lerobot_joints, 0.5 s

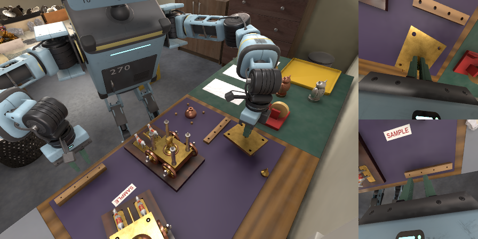R joints 121 63 -86 113 92 -93 32, 474 -318 884, 0 2 -100, 31 -95 -2, 26. L joints 132 23 -106 60 -76 84 56, 658 209 888, 0 0 -100, -37 93 0, 7. Torso joints 342. Base. Camera 929 -213 1399, -62 35 -70, 52 86 -3
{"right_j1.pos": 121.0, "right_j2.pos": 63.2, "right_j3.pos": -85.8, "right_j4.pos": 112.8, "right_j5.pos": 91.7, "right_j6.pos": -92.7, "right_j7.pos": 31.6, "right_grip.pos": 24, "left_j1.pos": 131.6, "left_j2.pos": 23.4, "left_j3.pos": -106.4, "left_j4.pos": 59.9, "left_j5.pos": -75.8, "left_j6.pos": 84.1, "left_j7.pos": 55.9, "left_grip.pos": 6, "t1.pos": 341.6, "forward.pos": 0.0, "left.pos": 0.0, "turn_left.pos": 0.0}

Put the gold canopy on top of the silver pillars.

{"right_j1.pos": 120.9, "right_j2.pos": 63.3, "right_j3.pos": -85.9, "right_j4.pos": 112.8, "right_j5.pos": 91.7, "right_j6.pos": -92.6, "right_j7.pos": 31.6, "right_grip.pos": 24, "left_j1.pos": 139.4, "left_j2.pos": 17.2, "left_j3.pos": -102.7, "left_j4.pos": 65.9, "left_j5.pos": -71.8, "left_j6.pos": 90.4, "left_j7.pos": 73.0, "left_grip.pos": 0, "t1.pos": 341.7, "forward.pos": 0.0, "left.pos": -0.2, "turn_left.pos": 0.0}
